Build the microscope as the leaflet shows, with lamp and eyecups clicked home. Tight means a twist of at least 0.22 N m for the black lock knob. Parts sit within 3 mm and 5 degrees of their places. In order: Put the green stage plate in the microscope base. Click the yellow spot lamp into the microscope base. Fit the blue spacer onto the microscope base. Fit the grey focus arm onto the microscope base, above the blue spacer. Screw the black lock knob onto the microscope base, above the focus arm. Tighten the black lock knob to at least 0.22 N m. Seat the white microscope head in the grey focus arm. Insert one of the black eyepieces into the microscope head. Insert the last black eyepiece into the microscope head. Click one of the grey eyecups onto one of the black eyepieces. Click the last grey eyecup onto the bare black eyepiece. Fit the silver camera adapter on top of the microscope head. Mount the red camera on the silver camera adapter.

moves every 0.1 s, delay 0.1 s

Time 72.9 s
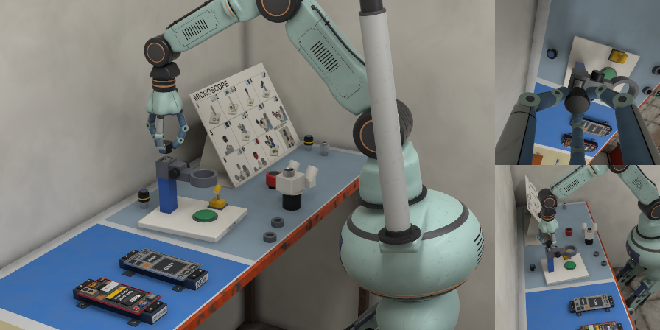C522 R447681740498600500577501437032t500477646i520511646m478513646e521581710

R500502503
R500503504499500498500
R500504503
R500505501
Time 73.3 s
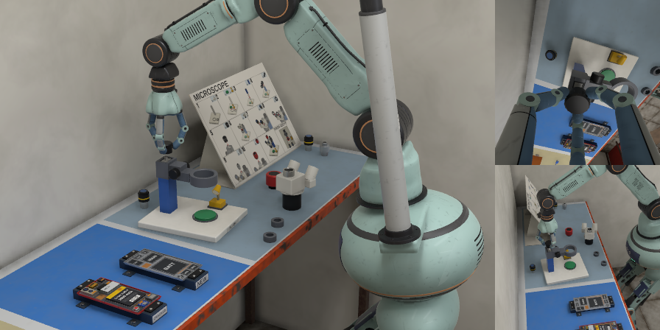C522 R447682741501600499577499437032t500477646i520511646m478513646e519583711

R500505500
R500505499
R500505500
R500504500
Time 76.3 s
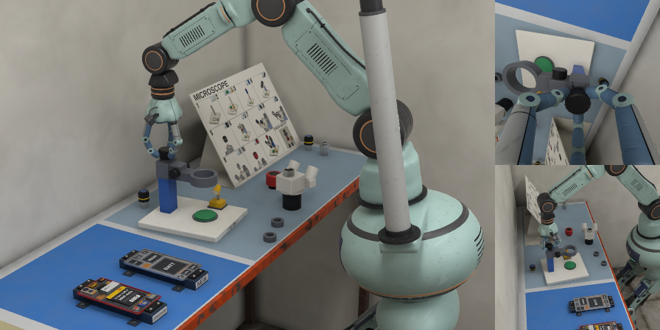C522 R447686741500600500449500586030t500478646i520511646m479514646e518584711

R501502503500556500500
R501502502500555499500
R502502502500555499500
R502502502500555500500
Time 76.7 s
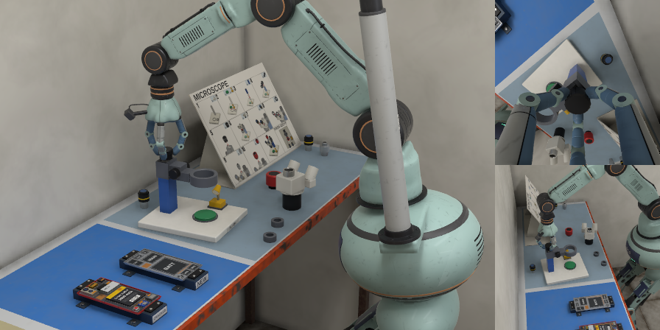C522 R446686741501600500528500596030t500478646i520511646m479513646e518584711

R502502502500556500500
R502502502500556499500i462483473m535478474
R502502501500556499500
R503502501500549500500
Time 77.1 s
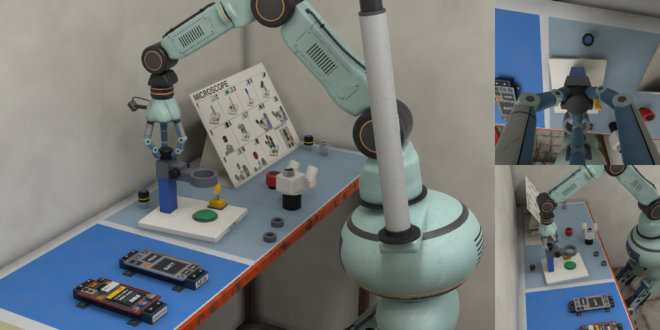C522 R446686741501600500591499543030t500478646i519511646m479513646e518584711

R503502500500543500500t500526486i466483477m533480477
R502502500500535499500t500513494i483492492m517490492
R502502500500529499500t500499500i500500501m500501500
R502502500500519500500t500498500i502502500m498501500
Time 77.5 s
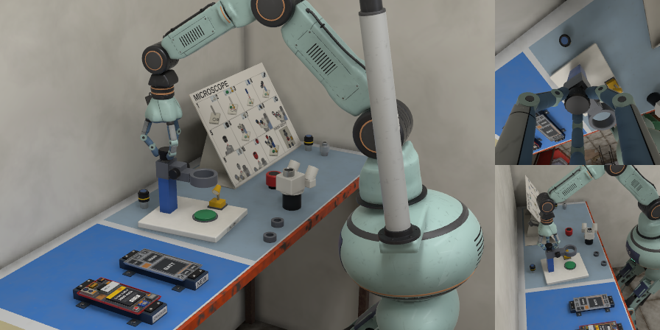C522 R447686741501600500599499489032t500476646i520511646m478513646e518584711

R501502500500508500500t500497500i503503500m497502500
Rt500496500i506505499m495503500
Rt500495500i505504500
Ri504502500m499501500
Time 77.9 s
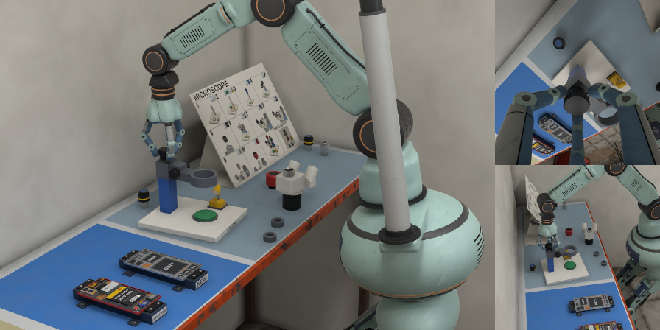C522 R447687741501600500598499482044t500471646i525515646m473516646e518584711

Rm500500501
R500500500500501500500
R500500500500490500500
R500500500500474500500
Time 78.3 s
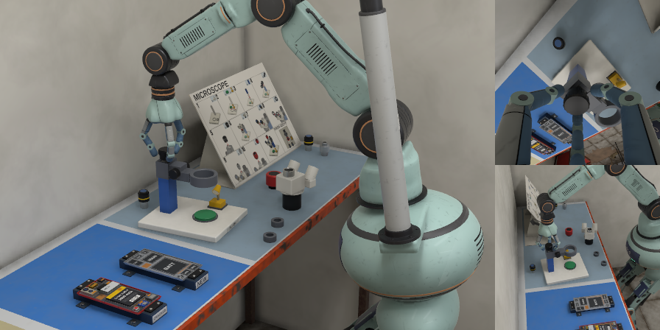C522 R447687741501600500599499488046t500469646i527516646m473516647e518584711

R500500500500460500500
R500499500500452500500
R500499500500448500500
R500500500500447500500
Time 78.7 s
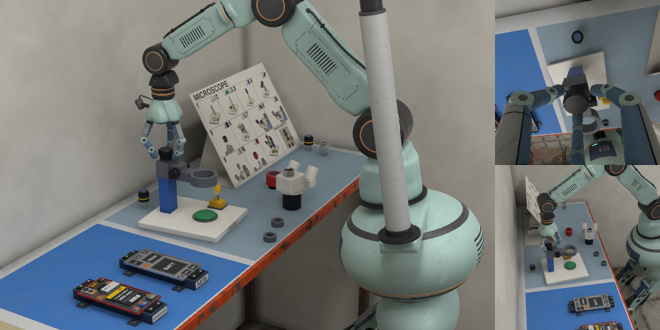C522 R447686741501600500584499554046t500469646i527516646m473516647e518584711

R500500500500446500500
R500500500500447500500
R500500500500446500500
R500500500500447500500
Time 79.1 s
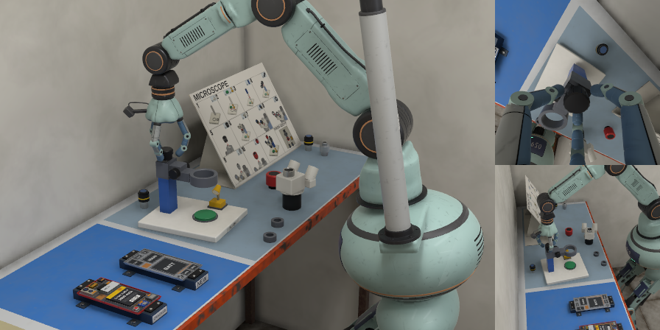C522 R447686741501600500519500598046t500469646i527516646m473516647e518584711

R500500500500447500500
R500500500500447500500
R500500500500447500500
R500499500500447500500
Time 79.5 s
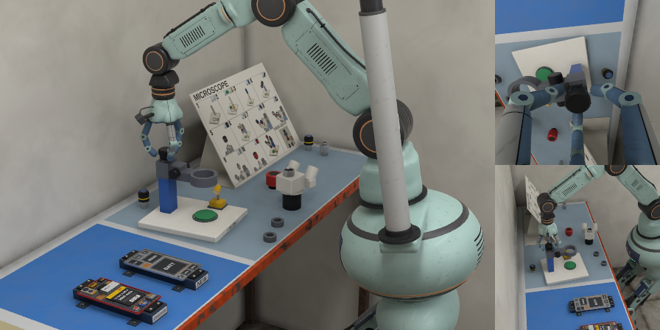C522 R447686741500600500442500582046t500469646i527516646m473516647e518584711

R500499500500446500500
R500500500500447500500
R500500500500446500500
R500500500500447500500
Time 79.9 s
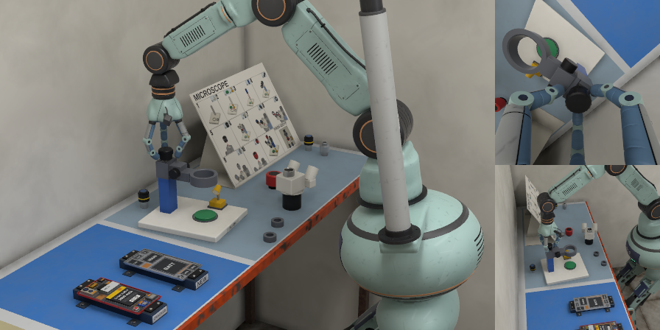C522 R447686741500600500401500513046t500469646i527516646m473516647e518584711

R500500500500447500500
R500500500500447500500
R500500500500446500500
R500500500501447500500
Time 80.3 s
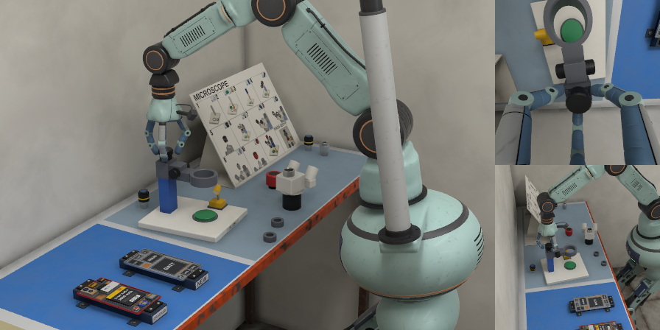C522 R447686741501600499423500437046t500469646i527516646m473516647e518584711

R500500500501448500500
R500499500500447500500
R500499500500446500500
R500500500500447500500t500501501i499499501m502498500
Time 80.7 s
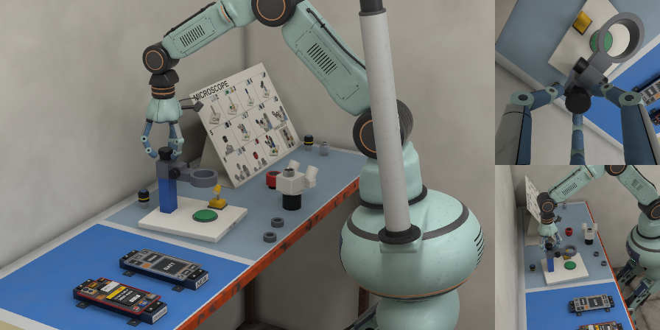C522 R447686741501600500492500400046t500469646i527516646m473516647e518584711

R500500500500447500500t500504501i496498501m505497500
R500500500500447500500i496498500
R500500500500452500500t500506500i495497500m505497500
R500500500500459500500t500506500i495497500m501500500
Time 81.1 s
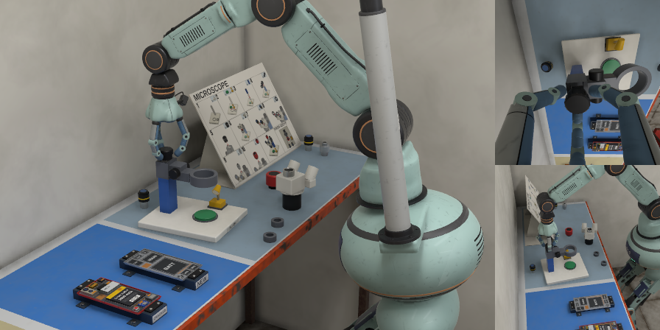C522 R447686741501600500564499423038t500473647i523513647m476513647e518584711

R500500500500484500500t500506500i495497500
R501500500500517500500t500501499i495497499
R501500500500539500500t500510496i489493495m514492494
R500500500500550500500t500522489i475487485m528483484
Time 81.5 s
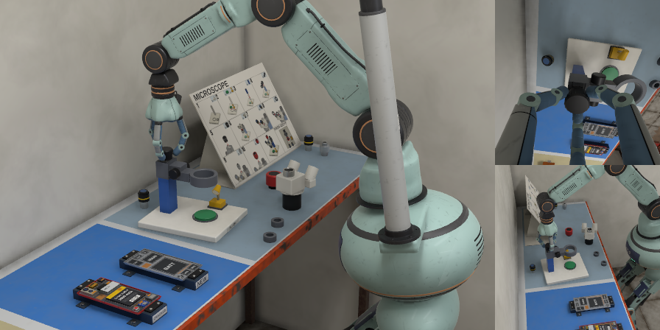C522 R447686741501600500554499416033t500476647i520511647m477514647e518584711

R499500500500555500500t500531482i464481473m538476472
R500500500500555500500t500531482i463481472m538475471
R500499500500554500500m537475471
R499499500500554500500
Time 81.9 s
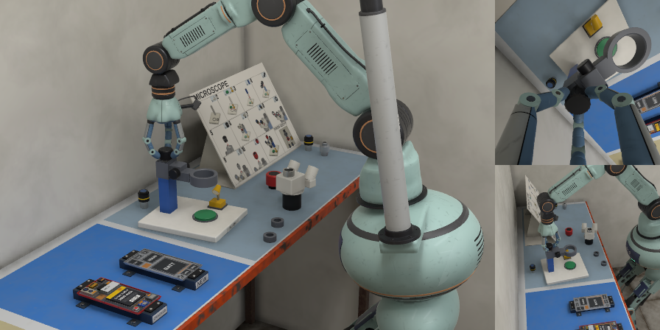C522 R447686741501600500475500403030t500478646i520510646m479514647e518584711

R499499500500555500500i463482472m536474471
R499499501500554500500
R499499501500554500500
R499499502500554500500
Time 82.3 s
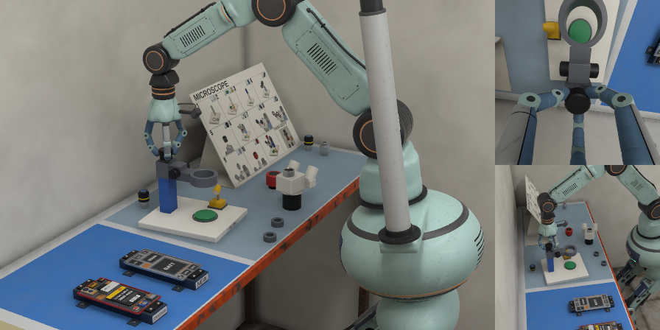C522 R447686741501600500412500453030t500478646i520510646m479514646e518584711

R499499502500555500500
R500499502500554500500i462483472m535473471
R500499502500554500500
R500499502500555500500
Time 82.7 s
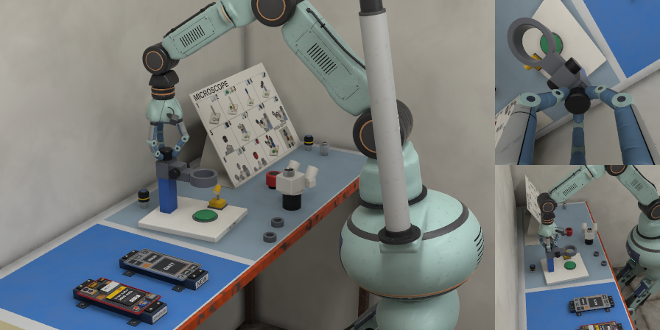C522 R447686741500600500406500534030t500478646i520510646m479514646e518584711

R501499503500556500500
R501499503500556500500
R501499503500554500500
R502499503500554500500
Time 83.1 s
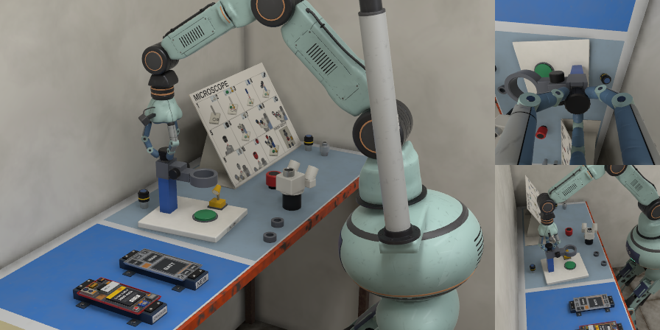C522 R447686741500600500463500593030t500478646i519510646m479513646e518584711

R502499502500554500500i462484472m535473471
R502499502500555500500
R503499502499555500500
R503499501499555500500
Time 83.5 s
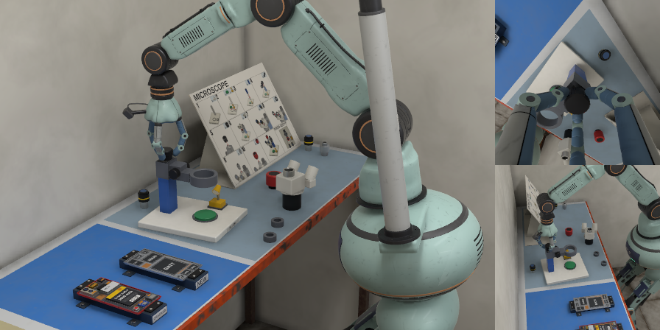C522 R446686741500600500544500590030t500477646i519511646m478512646e518584711

R503499501500555499500
R503499500500555499500
R503499500500550500500
R502499499500544500500t500528485i467484477m534478476
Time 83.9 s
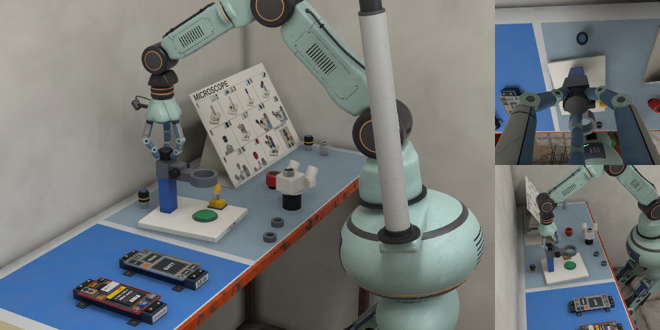C522 R447686742500600500595500531030t500477646i518511646m477512647e518584711

R502499499500538499500t500514494i484493492m517488492
R502499499500532499500t500499500i501500500m500500501
R501500499500521500500t500498500i502501500m498501500
Rt500496500i503503500m497502500
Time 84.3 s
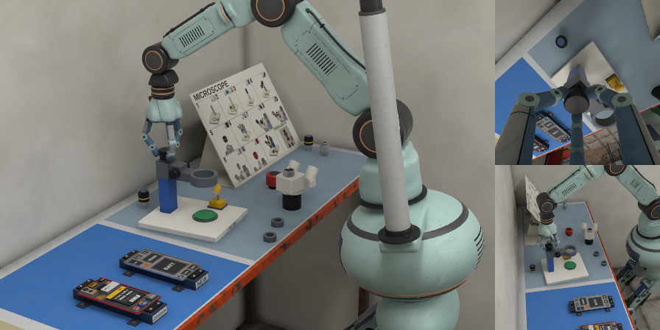C522 R447686742501600500599499484035t500474647i521511646m476513647e518584711

Rt500494500i506505500m495503499
Rt500494499i507505500m496502499
Rt500497500i505502500m499501500
hold
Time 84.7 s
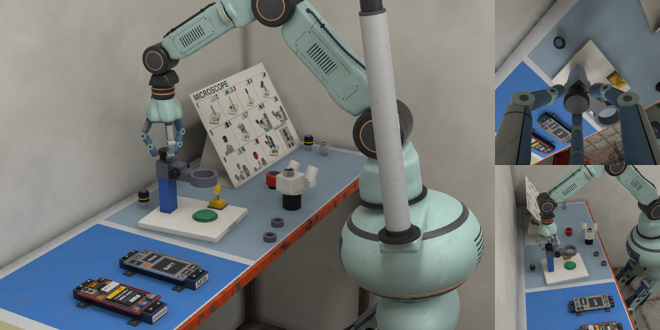C522 R447686741501600500599499483047t500468646i527516646m472515647e518584711

Rm501500500
hold
R500500500500501500500
hold
R500500500500490500500
